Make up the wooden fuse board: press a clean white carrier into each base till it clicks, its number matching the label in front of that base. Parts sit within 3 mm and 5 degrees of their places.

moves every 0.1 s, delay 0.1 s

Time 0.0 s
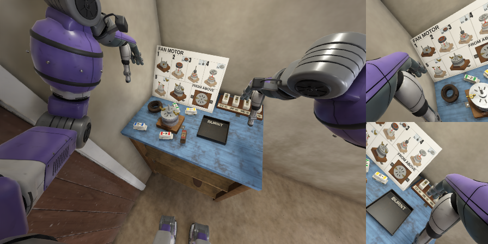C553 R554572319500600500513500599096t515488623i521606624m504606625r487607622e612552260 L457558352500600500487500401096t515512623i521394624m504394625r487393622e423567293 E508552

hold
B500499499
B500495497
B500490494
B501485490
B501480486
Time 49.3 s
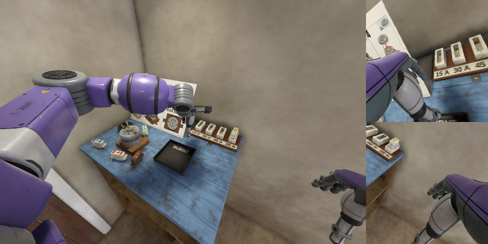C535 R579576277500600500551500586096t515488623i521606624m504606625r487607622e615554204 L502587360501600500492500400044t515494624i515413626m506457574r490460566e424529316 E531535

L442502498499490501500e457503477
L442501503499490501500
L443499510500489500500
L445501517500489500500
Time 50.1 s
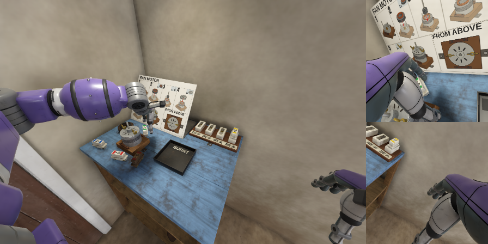C535 R579576277500600500551500586096t515488623i521606624m504606625r487607622e615555204 L458588371501600500522499402044t515494624i515413626m506457574r490460566e402533301 E531535

L468512536500492500500
L475518529501493500500e507500507
L487523516
L496520506
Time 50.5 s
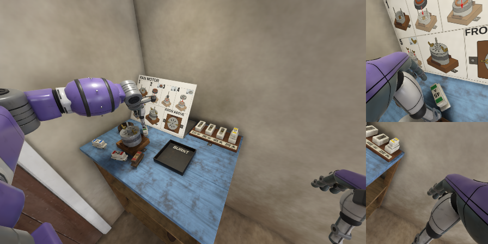C535 R579576277500600500551500586096t515488623i521606624m504606625r487607622e615555204 L445593384501600499533499406044t515494624i515413626m506457574r490460566e405533303 E531535

L500512500
hold
hold
L501508503500500501500
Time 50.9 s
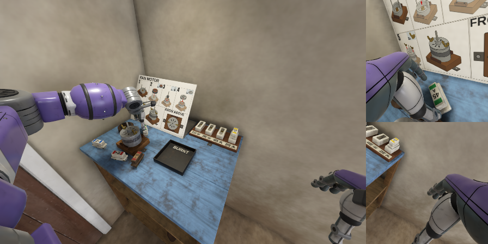C535 R579576277500600500551500586096t515488623i521606624m504606625r487607622e615555204 L445598385501600500533500406044t515494624i515413626m506457574r490460566e405534304 E531535

L501516506500501501500
L501520505
L501518502
L500511500
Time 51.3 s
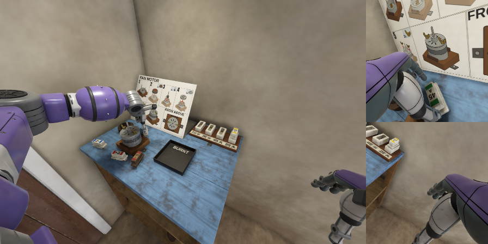C535 R579576277500600500551500586096t515488623i521606624m504606625r487607622e615555204 L445604386500600500532500405044t515494624i515413626m506457574r490460566e408536306 E531535

hold
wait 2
Lt500498500i500502500
Lt500492500i500508500
Lt500489500i500511500
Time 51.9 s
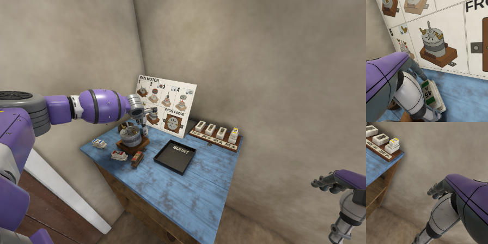C535 R579576277500600500551500586096t515488623i521606624m504606625r487607622e615555204 L445606387500600500532500405043t515493624i515414626m506457574r490460566e408536306 E531535

Lt500489500i500511500
Lt500501500i500503500
Lt501492499i501509499m500500499r500500499
Lt501482498i502518497m500500497r500500497
Lt502474496i503524495
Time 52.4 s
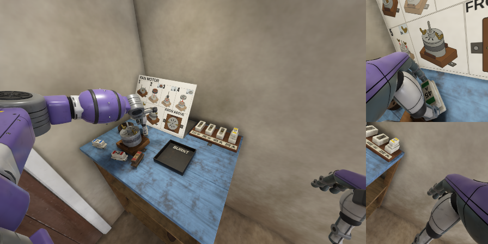C535 R579576277500600500551500586096t515488623i521606624m504606625r487607622e615555204 L445606387500600500532500405034t515488624i515421625m506457573r490460565e408536306 E531535

L501498499m500500497r500500497
L501488500t502473495i503526494m500500497r500500497
L501476500i502526494m500500497
L505462498500503500500m500500497r500500497
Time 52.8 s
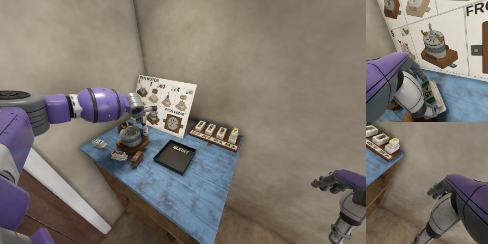C535 R579576277500600500551500586096t515488623i521606624m504606625r487607622e615555204 L445601386500600500532500405032t515486625i516422626m506457569r490460561e407535305 E531535

L513454495500507500500m500500497r500499497
L527459489500510500500e498489499
L540472483500511500500m500500497r500499498e505490504
L549485480500511500500e511493509
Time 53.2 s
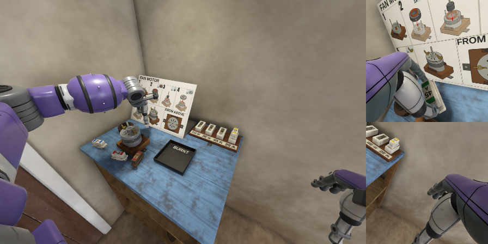C535 R579576277500600500551500586096t515488623i521606624m504606625r487607622e615555204 L455585382500600501520501402032t515486625i516422625m506457566r490459558e406531305 E531535

L553493478499511500500m500499498r500499498e515494512
L554498477499511500500
L553499478500511500500
L555501477500512500500m500499499r500499499
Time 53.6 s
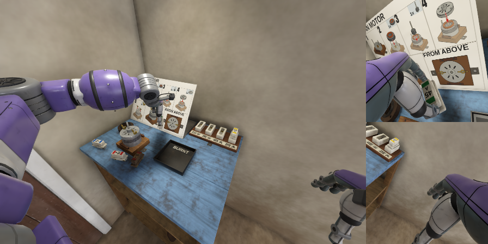C535 R579576277500600500551500586096t515488623i521606624m504606625r487607622e615555204 L477584373500600500505500400033t515486625i516422625m506456564r490458556e413529310 E531535

L554500478500512500500
L554500478499511500500e530493516
L555500479499511500500e533493515
L555499482500511499500e535494514
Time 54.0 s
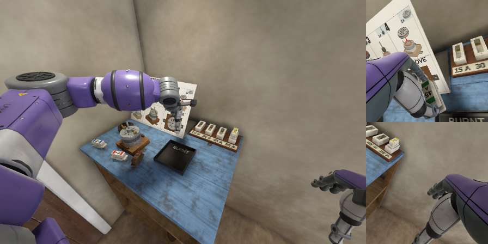C535 R579576277500600500551500586096t515488623i521606624m504606625r487607622e615555204 L500584365499600500489500401033t515486625i516422625m506455563r490457555e425527316 E531535

L557500485500512499500
L556500492500511500500
L557500499500511500500
L555500509500511500500e546498507
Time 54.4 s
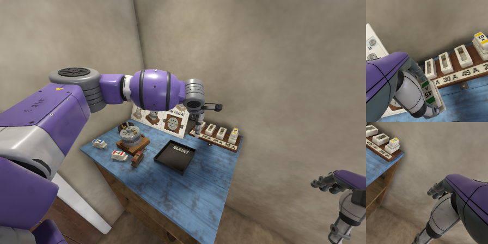C535 R579576277500600500551500586096t515488623i521606624m504606625r487607622e615555204 L524584361499600500473500404033t515486625i516422625m506455563r490457555e443527322 E531535

L554500518500511499500
L551500528500511499500
L545503534500511499500
L539509535501510499500
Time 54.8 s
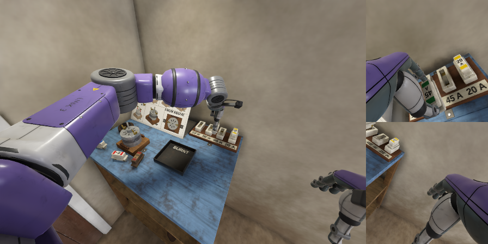C535 R579576277500600500551500586096t515488623i521606624m504606625r487607622e615555204 L545585371499600499458499409033t515486625i516422625m506455563r490457555e464529323 E531535

L532515530501508499500
L519521519501505500500
L507521509
L500514504
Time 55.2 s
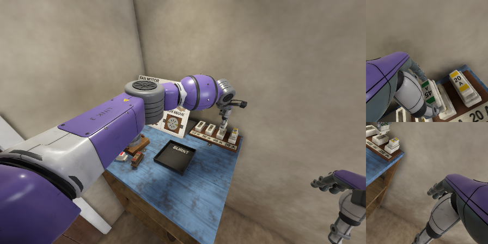C535 R579576277500600500551500586096t515488623i521606624m504606625r487607622e615555204 L554592379499600499450499413033t515486625i516422625m506455563r490457555e477536321 E531535

L499506502501500499500
hold
hold
hold
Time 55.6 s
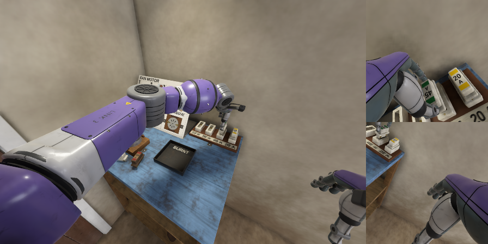C535 R579576277500600500551500586096t515488623i521606624m504606625r487607622e615555204 L554594380500600500450500413033t515486625i516422625m506455563r490457555e477537321 E531535

L499500501
L499501502501500499500
L500503502
L500505501500500500500e502499500
L500506500
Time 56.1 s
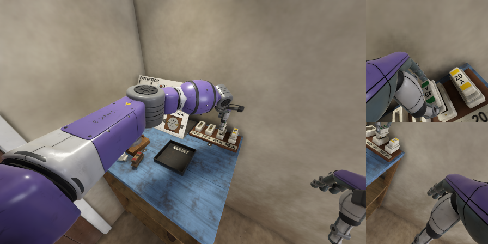C535 R579576277500600500551500586096t515488623i521606624m504606625r487607622e615555204 L554595381500600500450500413033t515486625i516422625m506455563r490457555e477537321 E531535

L500505500
L500505500
L500507500
L500508501
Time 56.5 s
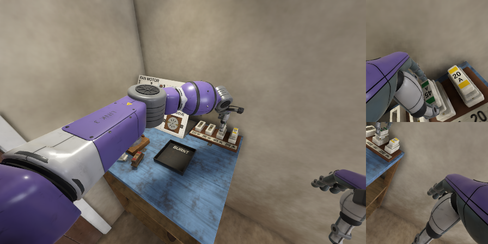C535 R579576277500600500551500586096t515488623i521606624m504606625r487607622e615555204 L554597381500600500450501413033t515487625i516422625m506455563r490457555e477537321 E531535

L500509501
L500510500
L500510500
L499512501
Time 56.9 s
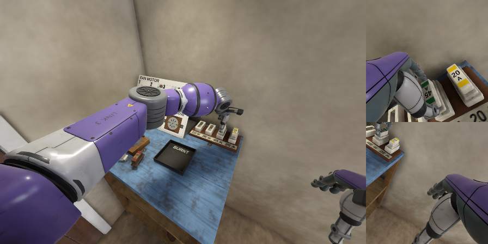C535 R579576277500600500551500586096t515488623i521606624m504606625r487607622e615555204 L554598381501600501450501413034t515487625i516422625m506455563r490457555e478538321 E531535

L499513501
L499514500
L499514500
L499510501
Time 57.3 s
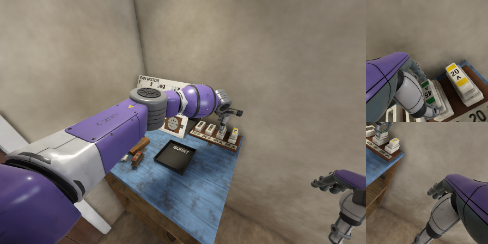C535 R579576277500600500551500586096t515488623i521606624m504606625r487607622e615555204 L554599381501600501450501413034t515487624i516423625m506455563r490457555e478539321 E531535

L499507500
L499505500
L499502501
L499500500
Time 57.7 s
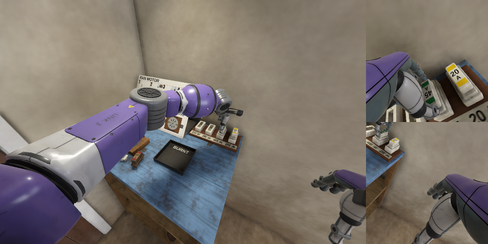C535 R579576277500600500551500586096t515488623i521606624m504606625r487607622e615555204 L554599381500600500450500413034t515487624i516423625m506455563r490457555e478539320 E531535

L499498500
Lt503472494
hold
hold
Lt501485498i500515498
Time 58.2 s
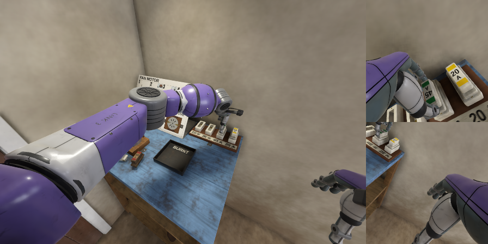C535 R579576277500600500551500586096t515488623i521606624m504606625r487607622e615555204 L554599380500600500450500413034t516487624i515421625m506455563r490457555e477539320 E531535

Lt500499500i500502500
Lt500501500i500499500
Lt500502500
Lt500502500i500499500
Lt500502500i500498500
L500500500t500506500i500492500m500501504r500501503
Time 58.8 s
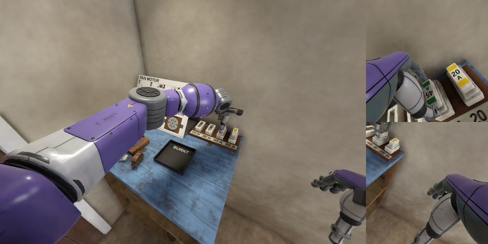C535 R579576277500600500551500586096t515488623i521606624m504606625r487607622e615555204 L553599381500600500450501413038t516490625i516419626m506455563r490457555e477539321 E531535

Lt500504500m500501507r500503506
Li499495500m500502508r500503507
Lm500500506r500502506
L500495500m500500504r500500505
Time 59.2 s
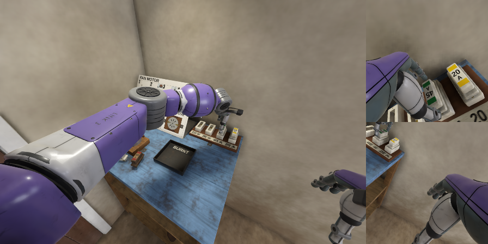C535 R579576277500600500551500586096t515488623i521606624m504606625r487607622e615555204 L553598381500600500450500413045t516494625i515412626m506457571r490460562e477539321 E531535

L500484500m500500503
L496476496500497500500t499500500m500500502
L489476488500492500500e481480504
L480481478500487500500r500500501
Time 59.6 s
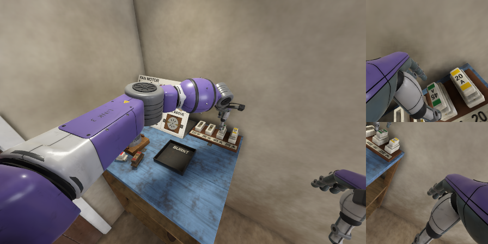C535 R579576277500600500551500586096t515488623i521606624m504606625r487607622e615555204 L552590378501600501455501411045t515494624i515412626m506457574r490460565e473533322 E531535

L472489470499483500500
L466495464499481500500
L464499461499480500500e470489502
L464500460499479501500
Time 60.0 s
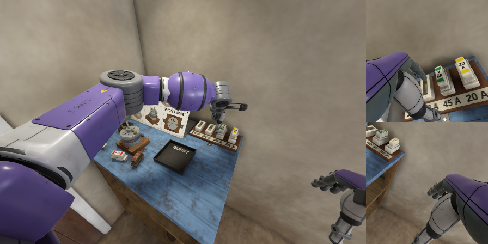C535 R579576277500600500551500586096t515488623i521606624m504606625r487607622e615555204 L539587364501600501479501402045t515494624i515412626m506456574r490460566e459528323 E531535

L465500461499479501500
L463501461499479501500
L464501463499480501500e483497499
L462501463499480501500e483498499
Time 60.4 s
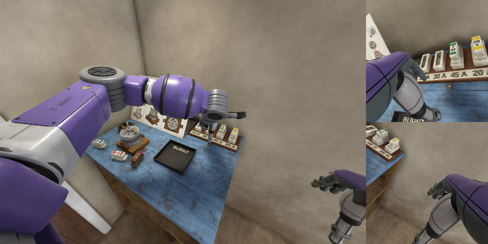C535 R579576277500600500551500586096t515488623i521606624m504606625r487607622e615555204 L524588349501600501508501400045t515494624i515412626m506456574r490460566e451527323 E531535

L460501465499480501500e484498498
L457502468499479501500e480502498
L455499473500479501500e478501497
L452502477499480501500e476498495
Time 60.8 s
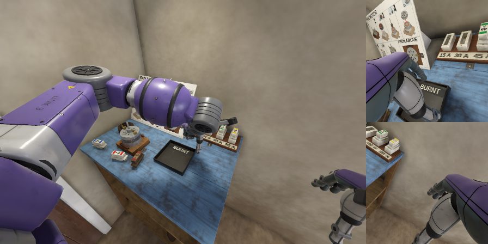C535 R579576277500600500551500586096t515488623i521606624m504606625r487607622e615555204 L507587335501600502537501407045t515494624i515412626m506456574r490460566e442527322 E531535

L451501484499480501500e473492493
Re500498500 L449500489499479501500e469487490
L448501493499479501500e466493488
L447501498499480501500e460502485
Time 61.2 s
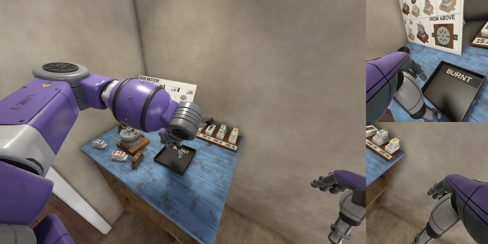C535 R579576277500600500551500586096t515488623i521606624m504606625r487607622e615554204 L486588330501600502561501421045t515494624i515412626m506456574r490460566e429523317 E531535

L446500504499479501500e459505482
L448500508499480501500
L448500510499479501500
L448501510499479500500
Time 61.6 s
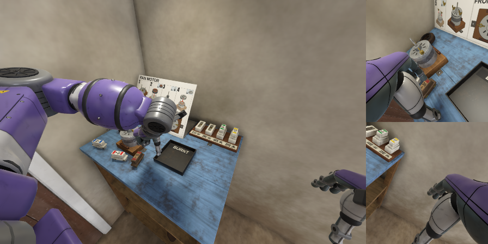C535 R579576277500600500551500586096t515488623i521606624m504606625r487607622e615554204 L464587332500600501581500442045t515494624i515412626m506456574r490460566e412527309 E531535

L448500511500480500500
L450500511500481501500
L450501511500480501500
L451506510500480501500
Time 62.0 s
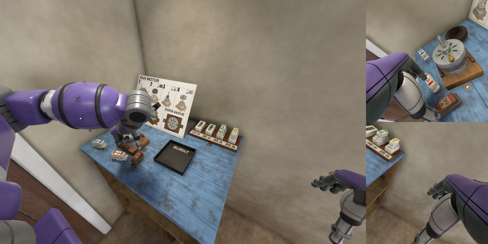C535 R579576277500600500551500586096t515488623i521606624m504606625r487607622e615554204 L443588336501600500595499468045t515494624i515412626m506456574r490460566e399532298 E531535

L455512509501483501500
L465518507501487501500
L481522504
L493521502500498500500
